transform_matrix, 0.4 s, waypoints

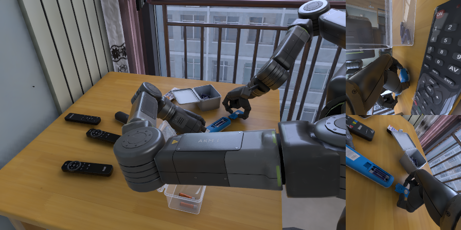R 429 -128 5, 0 0 -100, 99 -11 0, 12, tips 17 28 107, 18 65 108, 7 45 64, -10 42 57, -22 41 52. L 449 59 13, -8 -64 -76, 99 -12 0, 20, tips 14 -22 124, 14 -70 125, 7 -45 62, -10 -43 56, -22 -42 51. Base. Camera 51 587 573, 57 -59 -58, -74 -67 -5
right matrix: 0.115 0.993 0.000 0.429 0.993 -0.115 -0.001 -0.128 -0.001 0.000 -1.000 0.005; gripper: 0.012; thumb: 0.017 0.028 0.107; index: 0.018 0.065 0.108; middle: 0.007 0.045 0.064; ring: -0.010 0.042 0.057; little: -0.022 0.041 0.052
left matrix: 0.095 0.993 -0.076 0.449 0.755 -0.121 -0.644 0.059 -0.649 0.004 -0.761 0.013; gripper: 0.020; thumb: 0.014 -0.022 0.124; index: 0.014 -0.070 0.125; middle: 0.007 -0.045 0.062; ring: -0.010 -0.043 0.056; little: -0.022 -0.042 0.051
base: 0.000 0.000 0.000

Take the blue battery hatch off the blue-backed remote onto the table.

right matrix: 0.116 0.993 0.000 0.430 0.993 -0.116 -0.003 -0.127 -0.003 0.000 -1.000 -0.003; gripper: 0.009; thumb: 0.017 0.029 0.106; index: 0.018 0.063 0.107; ring: -0.011 0.043 0.057; little: -0.021 0.041 0.053
left matrix: 0.087 0.993 -0.076 0.449 0.762 -0.116 -0.637 0.060 -0.642 -0.003 -0.767 0.008; gripper: 0.006; thumb: 0.025 -0.064 0.106; index: 0.022 -0.031 0.108; middle: 0.006 -0.045 0.062; ring: -0.011 -0.042 0.056; little: -0.021 -0.042 0.050
